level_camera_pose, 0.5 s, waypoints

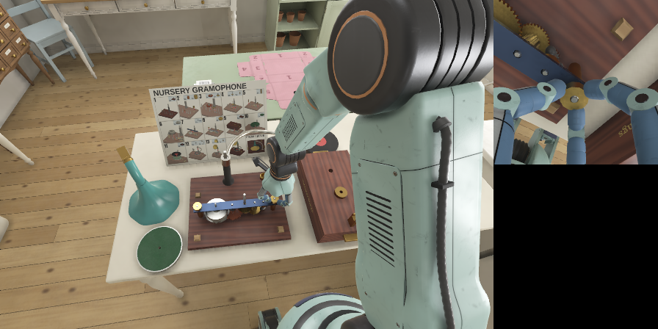R 92 671 353, 0 100 1, 97 0 25, 20, tips 0 -19 146, 15 8 145, -15 10 145. Base. Head -8 54. Camera 759, 0 81 59, 100 0 0
R523668338500600501597500525020t500500500i500500500m500500500 B500500500 E500500

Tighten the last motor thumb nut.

R523662338500600501597500525037t500489500i511507500m490506500 E499500
